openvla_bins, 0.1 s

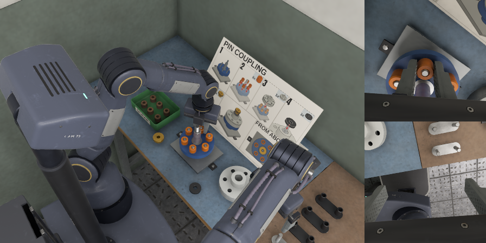R 209 209 911, 0 60 80, 57 66 -49, 110. L 65 23 1292, 0 59 80, 94 27 -20, 23. Base. Camera 1133, 0 -59 -80

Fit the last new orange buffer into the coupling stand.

128 128 128 128 128 128 255 128 128 128 128 128 128 81 128 128 128
